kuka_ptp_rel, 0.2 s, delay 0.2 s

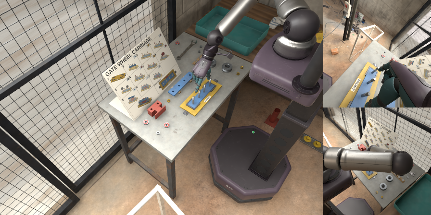R joints 45 88 53 116 -77 24 -37, 355 149 907, -5 0 -100, -1 100 0, 65, tips 15 -7 124, 15 102 125, 7 43 74, -10 40 65, -21 39 59. Torso joints 881. Base. Camera -74 897 1883, 41 -42 -81, -76 -65 -6

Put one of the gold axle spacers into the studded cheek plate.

PTP_REL {A1 -0.42, A2 -0.45, A3 -0.48, A4 -0.05, A5 0.67, A6 -0.67, A7 -0.36}
GRIP(71.7)
